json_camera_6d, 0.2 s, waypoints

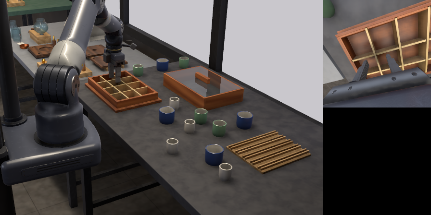R -205 -132 1932, -3 90 43, 53 38 -76, 53. Base. Camera 790, 3 -90 -44
{"arm": {"position": [-0.205, -0.132, 1.932], "rotation": [0.850, -0.209, 0.484, 0.526, 0.380, -0.761], "gripper": 0.053}, "base": [0.000, 0.000, 0.000]}

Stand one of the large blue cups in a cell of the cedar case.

{"arm": {"position": [-0.189, -0.144, 1.903], "rotation": [0.871, -0.192, 0.453, 0.491, 0.393, -0.778], "gripper": 0.068}, "base": [0.000, 0.000, 0.000]}
